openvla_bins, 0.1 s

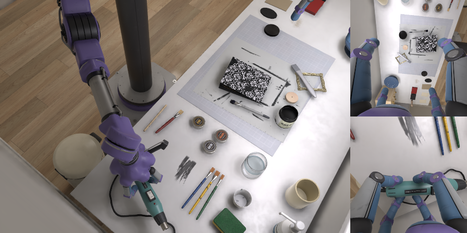R -117 205 995, 8 51 85, -29 83 -47, 49, tips 0 -34 177, 33 -4 177, -6 35 177, -34 6 176. L 449 -308 860, -1 51 86, -97 19 -12, 195, tips 0 110 179, 110 0 179, 0 -110 179, -110 0 179. Camera 1059, 3 -48 -88

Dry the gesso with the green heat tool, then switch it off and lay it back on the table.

128 128 128 128 128 128 45 128 128 129 128 128 128 128 128 128 128 128 128 128 128 128 128 128 128 255 128 128 128 128 128 128 128 128 128 128 128 128
